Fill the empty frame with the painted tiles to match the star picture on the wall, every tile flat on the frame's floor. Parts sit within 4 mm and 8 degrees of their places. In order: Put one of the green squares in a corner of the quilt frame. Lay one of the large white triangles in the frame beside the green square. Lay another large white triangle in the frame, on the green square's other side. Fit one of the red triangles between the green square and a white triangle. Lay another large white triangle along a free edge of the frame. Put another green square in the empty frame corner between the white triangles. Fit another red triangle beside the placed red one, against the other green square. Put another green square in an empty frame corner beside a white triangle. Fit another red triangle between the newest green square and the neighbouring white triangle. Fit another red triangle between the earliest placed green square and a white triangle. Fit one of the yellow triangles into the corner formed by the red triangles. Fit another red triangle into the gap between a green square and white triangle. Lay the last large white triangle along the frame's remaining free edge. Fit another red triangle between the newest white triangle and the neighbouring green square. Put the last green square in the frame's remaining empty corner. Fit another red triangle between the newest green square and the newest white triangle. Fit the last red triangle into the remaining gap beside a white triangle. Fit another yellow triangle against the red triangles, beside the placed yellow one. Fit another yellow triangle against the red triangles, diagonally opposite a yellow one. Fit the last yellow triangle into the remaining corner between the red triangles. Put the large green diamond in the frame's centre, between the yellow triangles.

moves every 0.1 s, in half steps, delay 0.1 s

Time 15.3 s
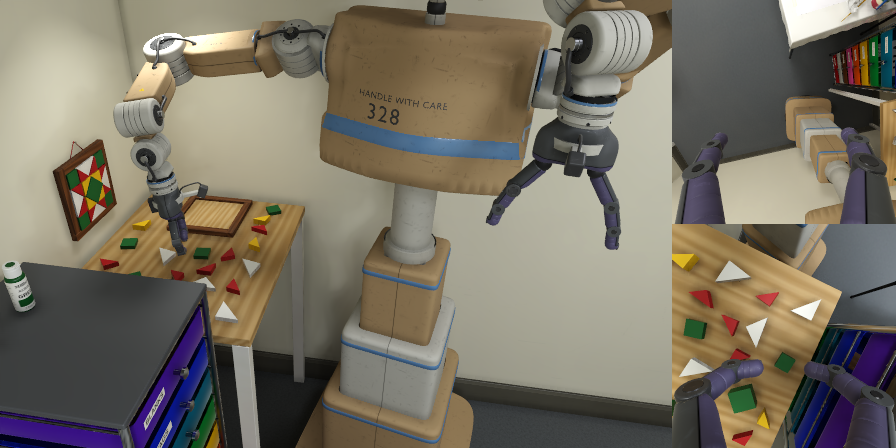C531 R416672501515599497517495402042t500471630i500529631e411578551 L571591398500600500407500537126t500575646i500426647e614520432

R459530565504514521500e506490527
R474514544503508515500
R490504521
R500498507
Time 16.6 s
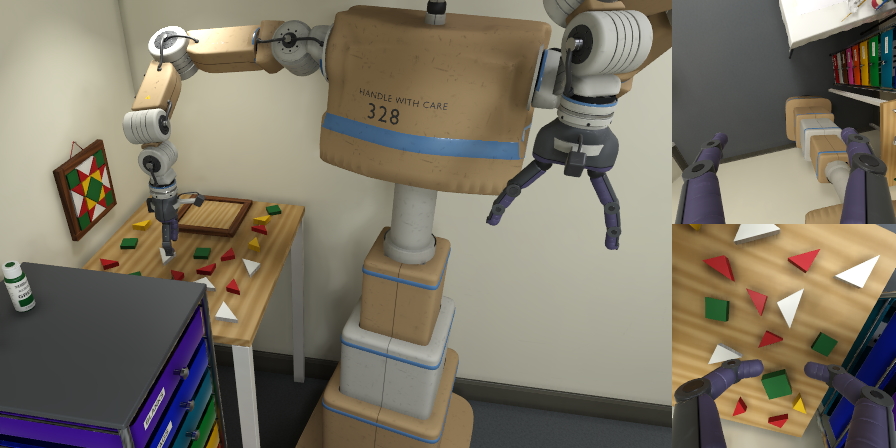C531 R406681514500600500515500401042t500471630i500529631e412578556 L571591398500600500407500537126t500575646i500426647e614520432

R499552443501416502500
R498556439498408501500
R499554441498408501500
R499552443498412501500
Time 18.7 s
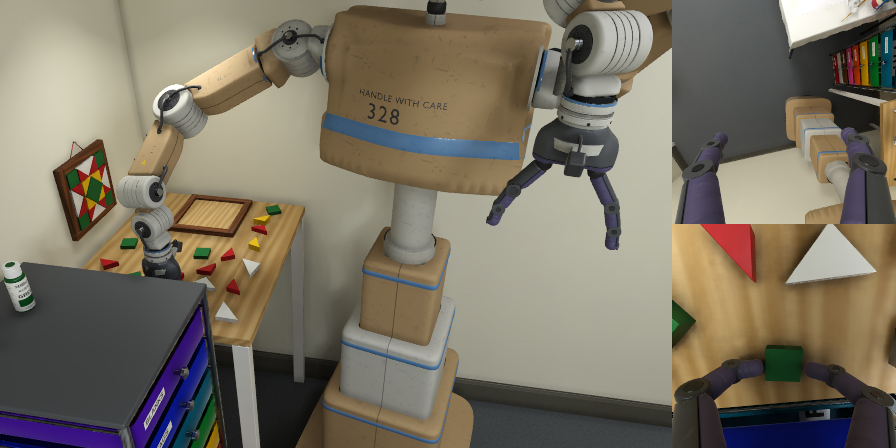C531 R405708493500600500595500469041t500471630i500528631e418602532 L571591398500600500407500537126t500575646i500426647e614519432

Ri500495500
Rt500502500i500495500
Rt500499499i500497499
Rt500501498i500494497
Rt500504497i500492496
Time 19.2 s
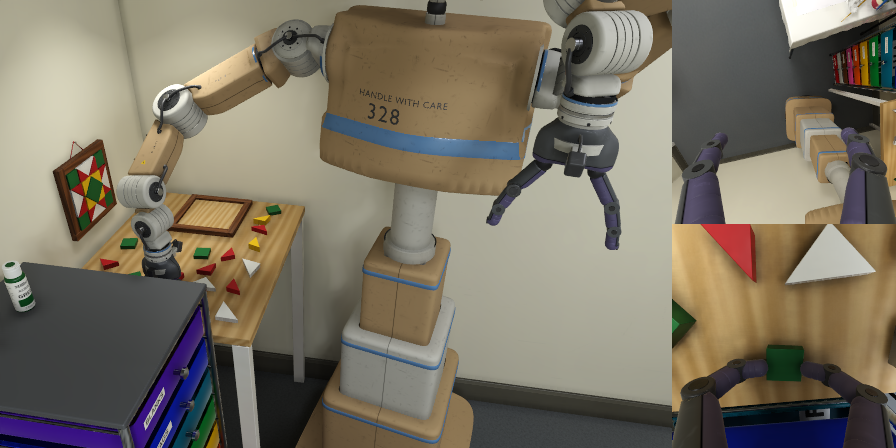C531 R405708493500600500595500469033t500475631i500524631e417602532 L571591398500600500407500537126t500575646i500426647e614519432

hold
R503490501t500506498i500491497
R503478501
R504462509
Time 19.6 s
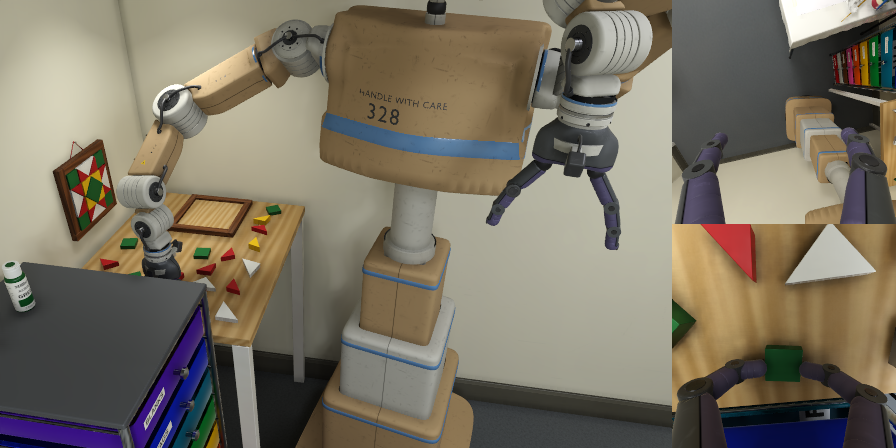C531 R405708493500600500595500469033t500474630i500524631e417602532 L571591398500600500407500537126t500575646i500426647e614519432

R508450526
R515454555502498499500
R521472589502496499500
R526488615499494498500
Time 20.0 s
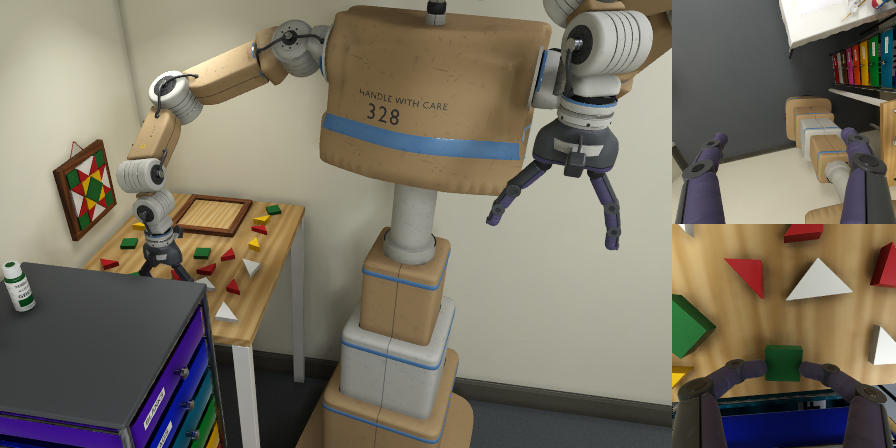C531 R406700498499600500595500469033t500474630i500524631e414595540 L571591398500600500407500537126t500575646i500426647e614519432

R530494629499494498500
R530496633499494498500
R532496635500494500500
R529496634500492500500
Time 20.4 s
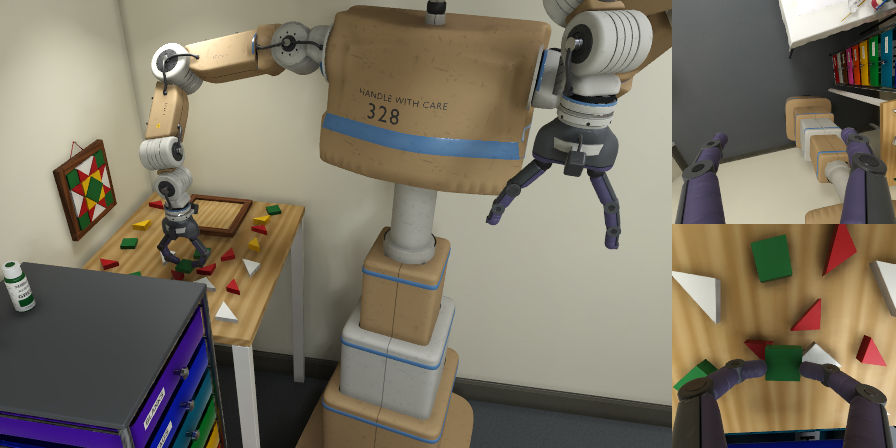C531 R411699524500600500596500473033t500474630i500524631e413584557 L571590398500600500407500537126t500575646i500426647e614520432

R525496632499492498500
R524496635499494498500
R532496632500494500500
R536502627498494501500
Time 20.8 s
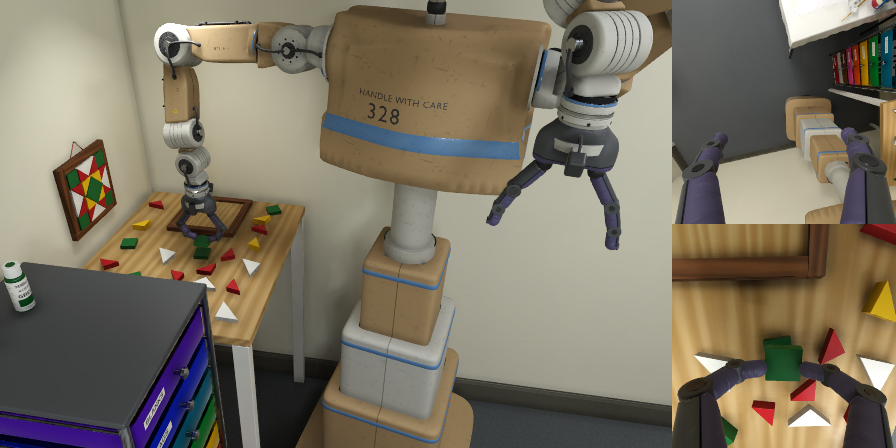C531 R416699552500600500598500478033t500474630i500524631e414573564 L571591398500600500407500537126t500575646i500426647e614520432

R532512621498494501500
R524516602
R517514570500496500500
R510508537
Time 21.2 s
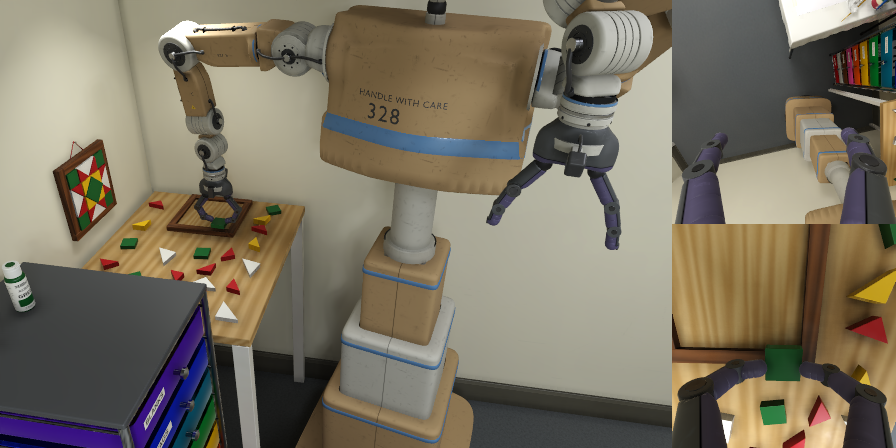C531 R422701577500600500598500482033t500474630i500523631e415576567 L571591398500600500407500537126t500575646i500426647e614520432

R506502513
hold
hold
hold
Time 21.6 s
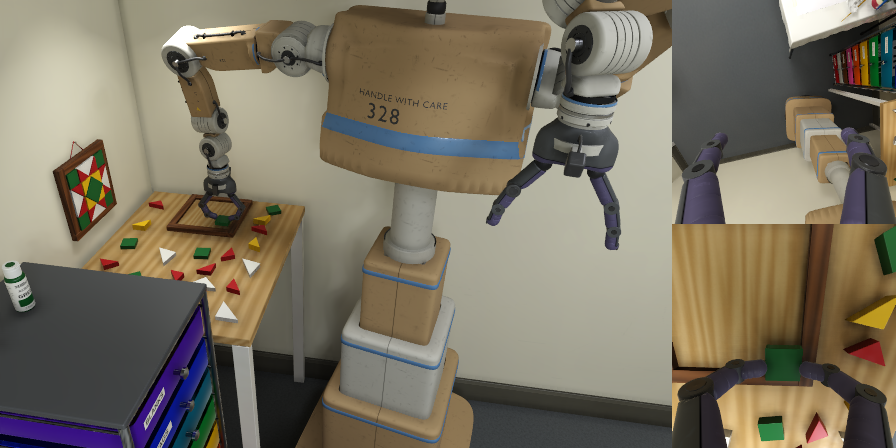C531 R423702581500600500599500483033t500474630i500524631e416578568 L571591398500600500407500537126t500575646i500426647e614520432

hold
hold
R501498502
hold
R501498502
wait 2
R502500499
R502504499
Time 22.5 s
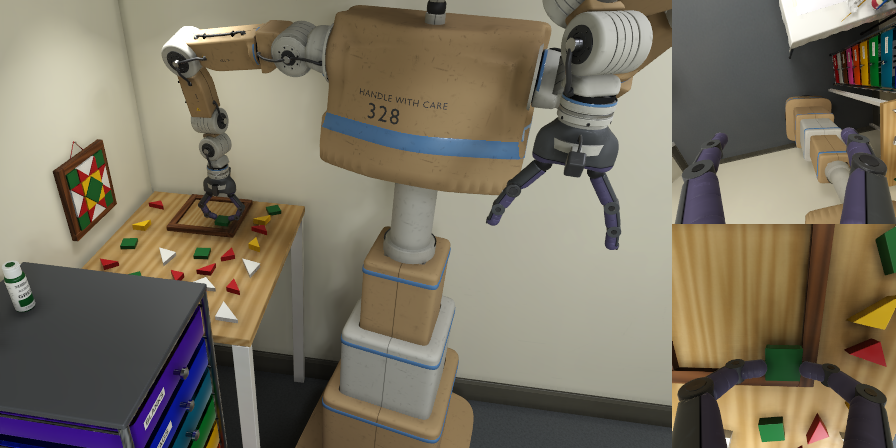C531 R423703582500600500599500483033t500474630i500524631e416578568 L571591398500600500407500537126t500575646i500426647e614520432

R500506500498500501500
R501504502
R503502501
R503502501
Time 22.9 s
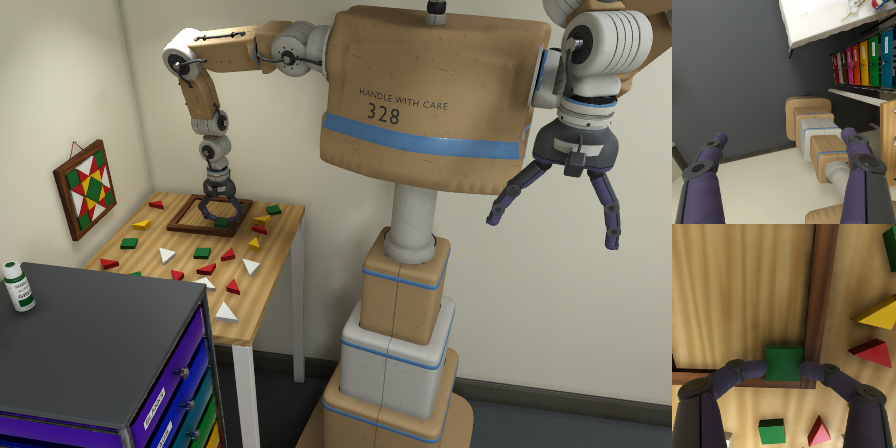C531 R423704581500600500599500483033t500474630i500524631e416580568 L571591398500600500407500537126t500575646i500426647e614520432

R503504501
R504506499
hold
R503500498
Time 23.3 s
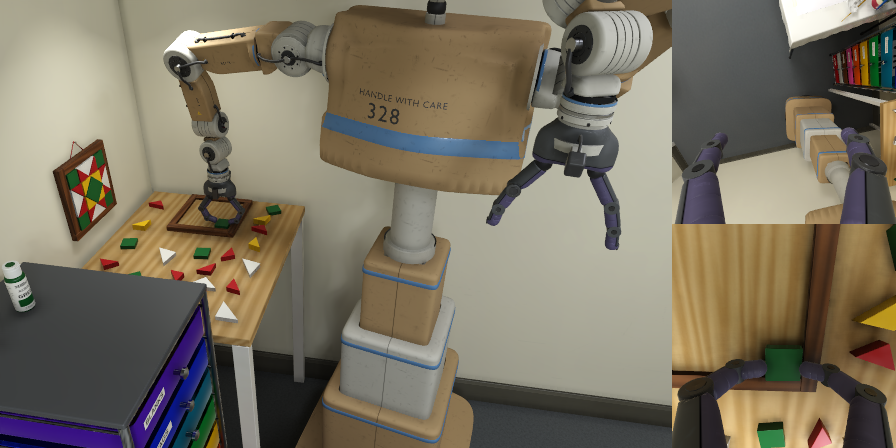C531 R423705581500600500599500483033t500474630i500524631e417581568 L571591398500600500407500537126t500575646i500426647e614520432

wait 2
R503498501t500505498i500493497
Rt500502499i500498499
Rt500499500i500501500
Rt500496500i500503500
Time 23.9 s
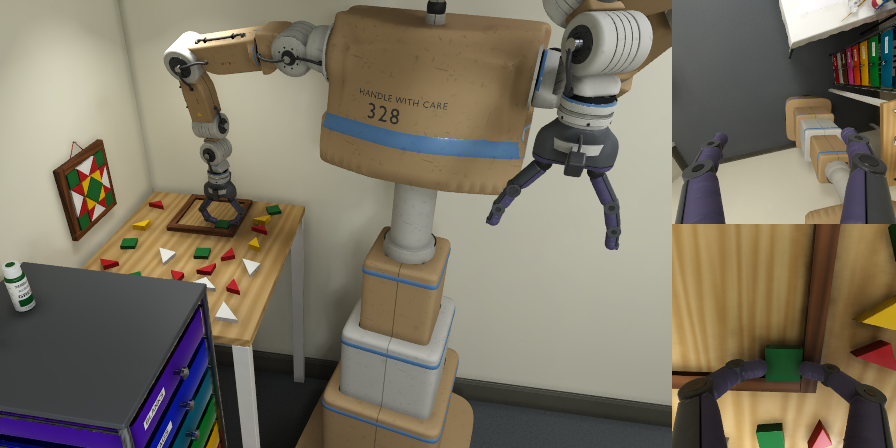C531 R423706581500600500599500483033t500474630i500524631e417582568 L571591398500600500407500537126t500575646i500426647e614520432

Rt500495500i500505500
Rt500497500i500505500
hold
hold
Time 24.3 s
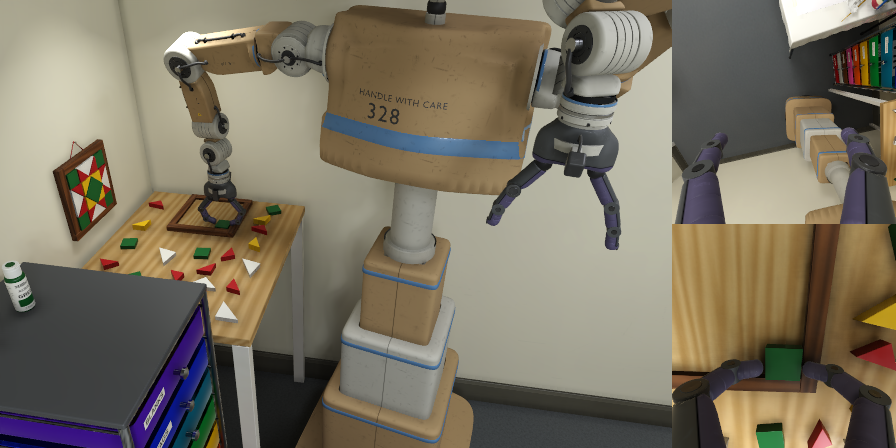C531 R423706581500600500599500483041t500470630i500528631e417582568 L571591398500600500407500537126t500575646i500426647e614520432

hold
hold
R503494501
R503484501
R502472499
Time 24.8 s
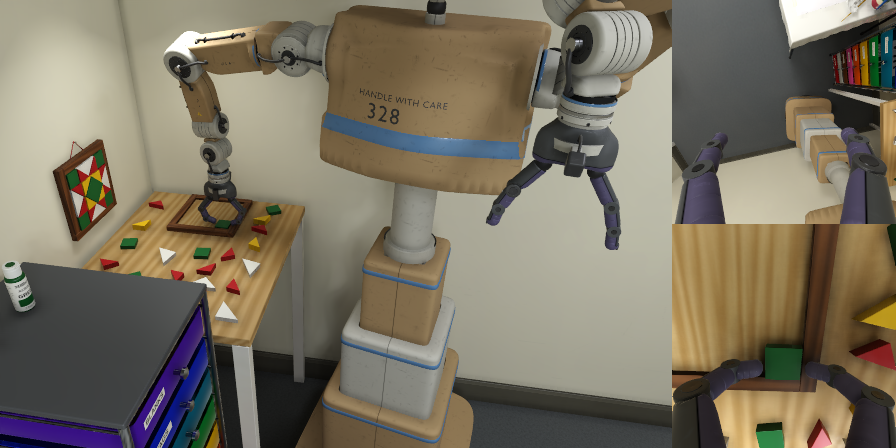C531 R423705581500600500599500483043t500470630i500529631e417581568 L571591398500600500407500537126t500575646i500426647e614520432

R491458489500494500500
R478452474500488500500
R454468449500476500500
R433486424500466500500
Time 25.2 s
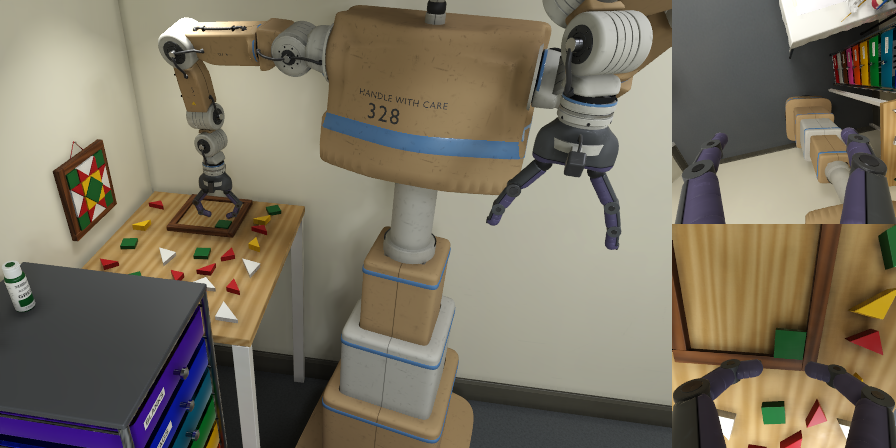C531 R420697577500600500599500489043t500470630i500529631e415574567 L571591398500600500407500537126t500575646i500426647e614520432

R419498410500460500500
R414502406500458500500
R415510408500458500500
R424518414500460500500
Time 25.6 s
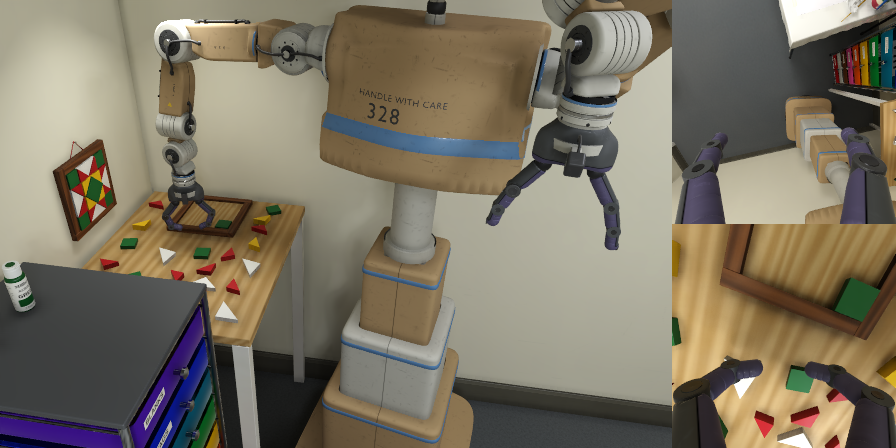C531 R402698558500600499598500519043t500470630i500529631e414572565 L571591398500600500407500537126t500575646i500426647e614520432

R446518437502472499500
R469512463501484502500
R486504483501492502500
hold
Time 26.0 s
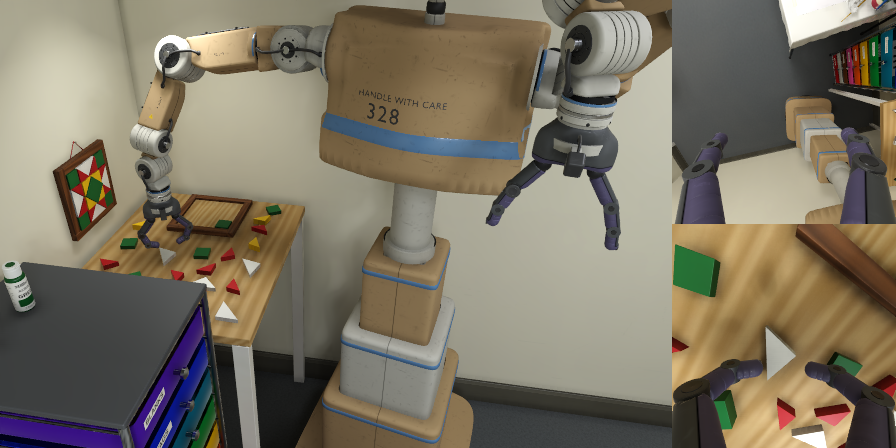C531 R392702546501600500593500537043t500470630i500529631e414581561 L571591398500600500407500537126t500575646i500426647e614520432

hold
hold
hold
hold
R503508501
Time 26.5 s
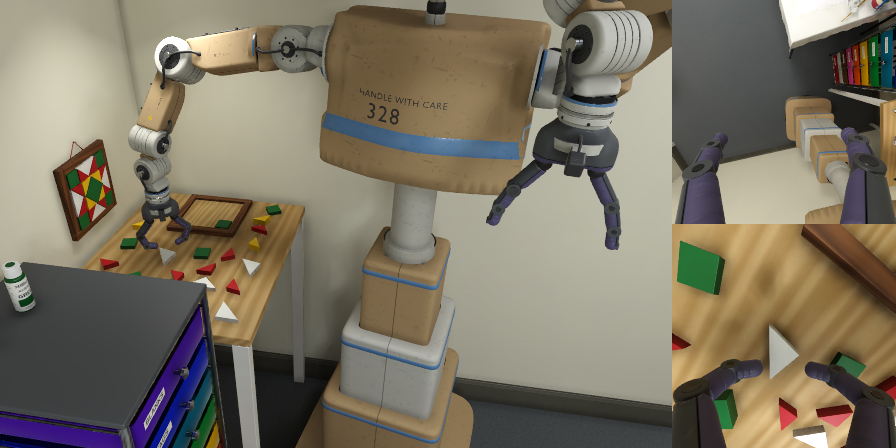C531 R391702545500600500593500537043t500470630i500529631e414582560 L571591398500600500407500537126t500575646i500426647e614520432

R504518502498498501500
R502524503
R502524503
R503516501
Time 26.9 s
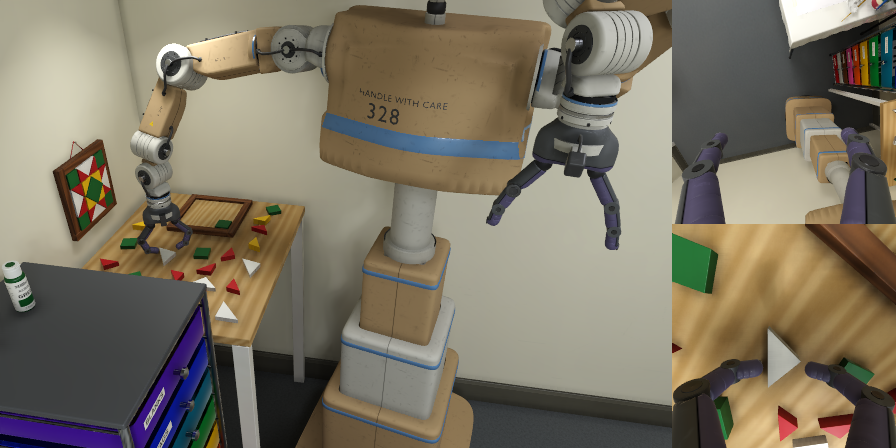C531 R391706546500600499593500538043t500470630i500529631e414585560 L571591398500600500407500537126t500575646i500426647e614520432

R503508501
R503502501
hold
hold
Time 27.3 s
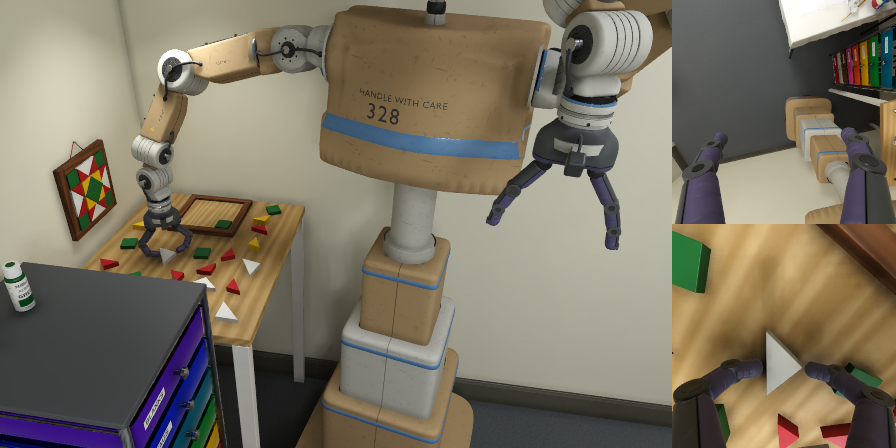C531 R391709546500600499593500538043t500470630i500529631e415588559 L571591398500600500407500537126t500575646i500426647e614520432

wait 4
R503494501
hold
hold
hold
Rt500507500i500494500
R503498501
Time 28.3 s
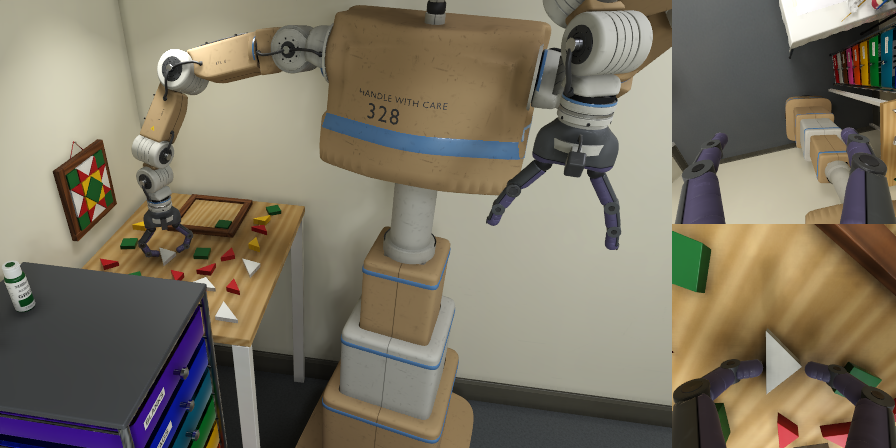C531 R391708546500600499593500538043t500470630i500529631e415588559 L571591398500600500407500537126t500575646i500426647e614520432

hold
Ri500494500
Rt500499499i500496498
Rt500501498i500494497
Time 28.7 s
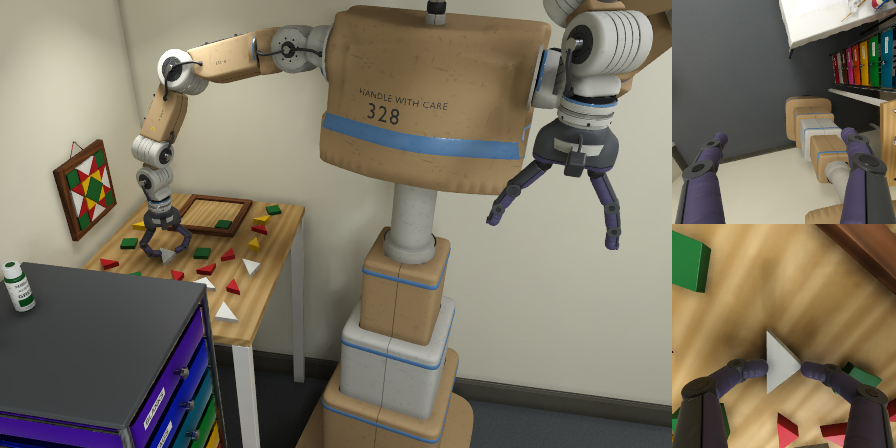C531 R392708546500600500593500538033t500475631i500525632e415588559 L571591398500600500407500537126t500575646i500426647e614520432

hold
Rt500505498i500494498
Rt500506498i500493498
Ri500492497
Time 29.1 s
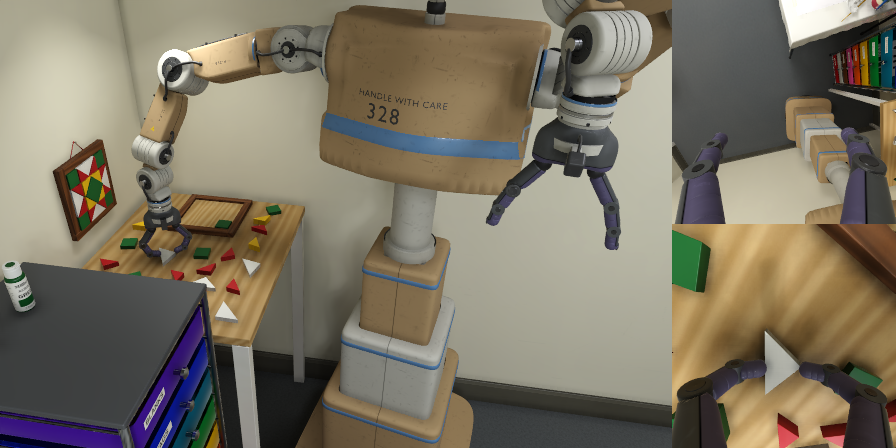C531 R392708545500600499593500538033t500474630i500523631e415588559 L571591398500600500407500537126t500575646i500426647e614520432

Rt500506498i500491497
hold
R501490502
R501478502
R506464508500494500500
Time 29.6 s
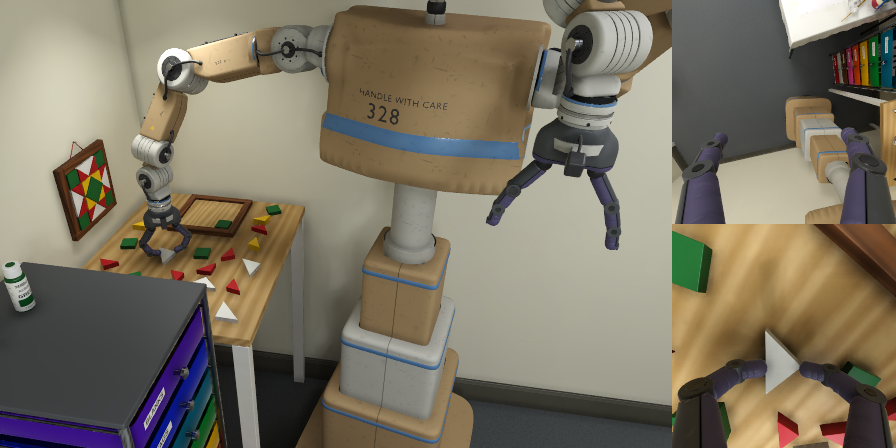C531 R391707545500600499593500538033t500475630i500524631e415588559 L571591398500600500407500537126t500575646i500426647e614520432

R512450521500484500500
R523454545500468500500
R533470572500448500500
R542486592500432500500
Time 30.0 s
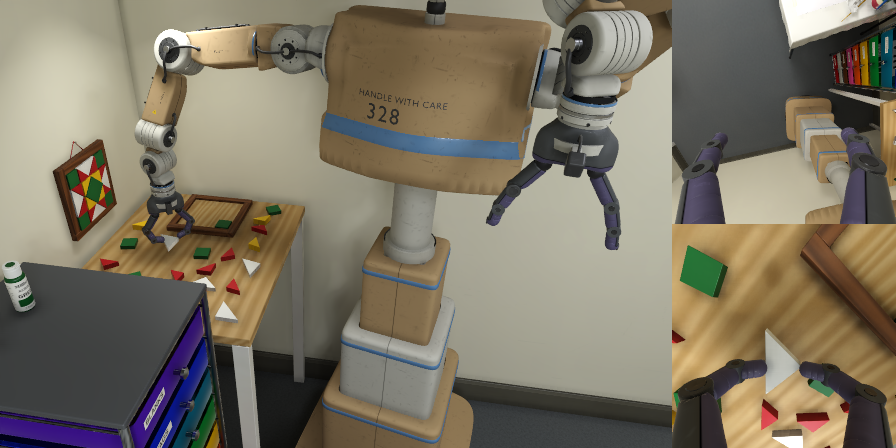C531 R394699552500600500585500553033t500475630i500524631e414578562 L571591398500600500407500537126t500575646i500426647e614520432

R547494603500420500500
R548500605499418498500
R546506599499424498500
R540508586500436500500
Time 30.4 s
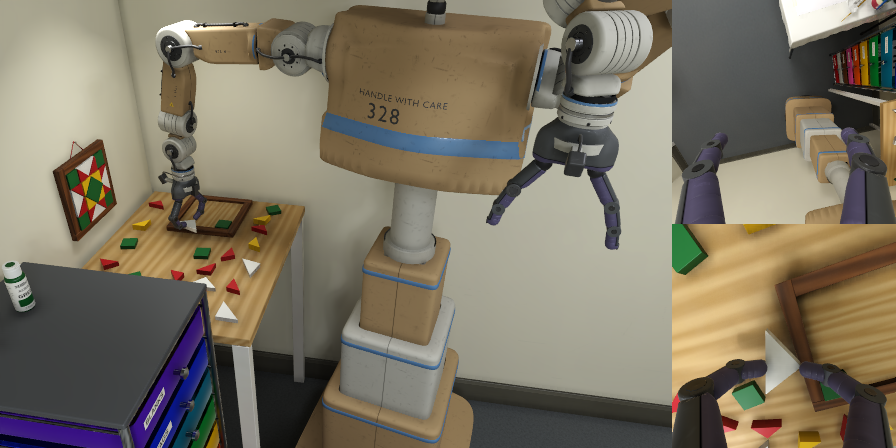C531 R403699573500600500543500590033t500475630i500524631e414573565 L571591398500600500407500537126t500575646i500426647e614520432

R527508559500458500500
R515506531500478500500
R506502513
R504498502498498501500
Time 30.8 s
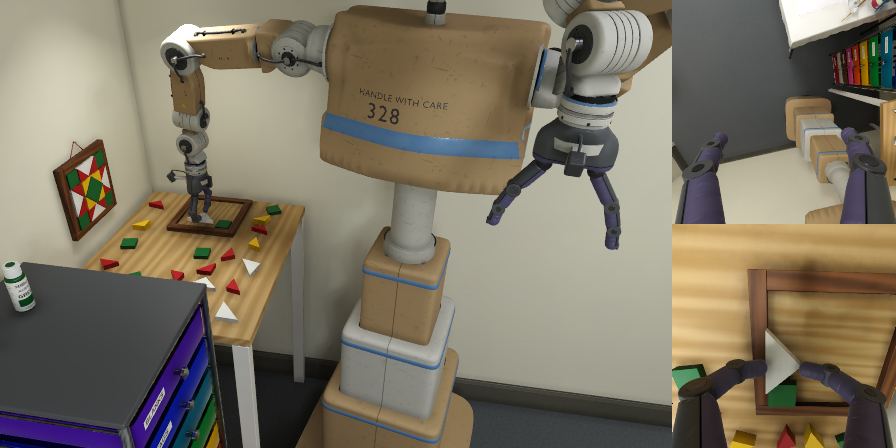C531 R408701584501600500517500599033t500475630i500524631e416577567 L571591398500600500407500537126t500575646i500426647e614520432

hold
hold
hold
R503502501
R503506501500498500500
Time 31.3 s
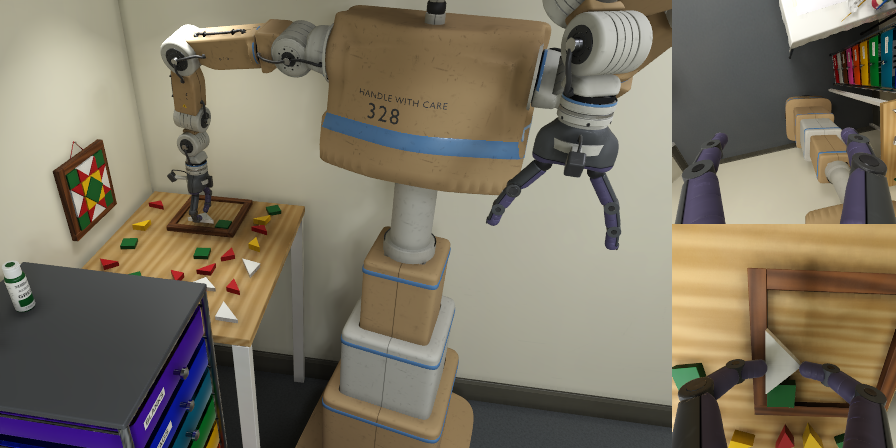C531 R408701584500600500517500599033t500475630i500524631e416577567 L571591398500600500407500537126t500575646i500426647e614520432

R503508501
R501508502
R501508502
R503508501
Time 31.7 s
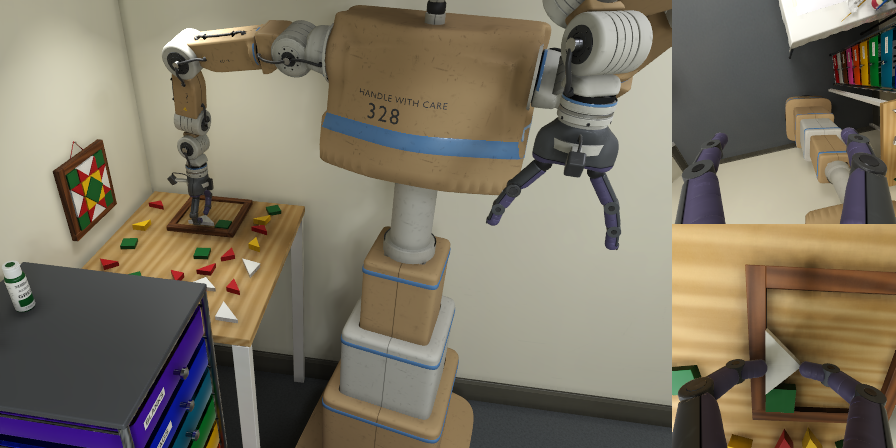C531 R408704584501600500516500599033t500475630i500524631e416580568 L571591398500600500407500537126t500575646i500426647e614520432

R503506498501500502500
R503504498
R504502499
R504502499
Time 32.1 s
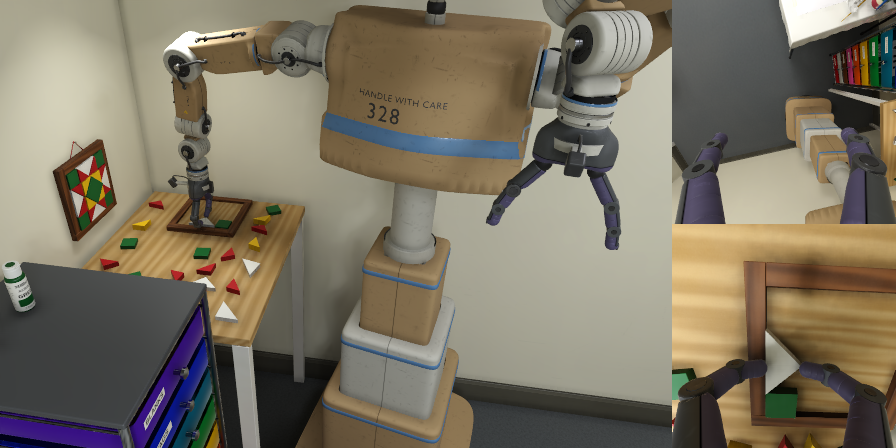C531 R408705584500600500516500599033t500475630i500524631e417581568 L571591398500600500407500537126t500575646i500426647e614520432

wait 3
Rt500503499i500495498
Rt500499500i500499500
Rt500498500i500502500
Rt500495500i500505500
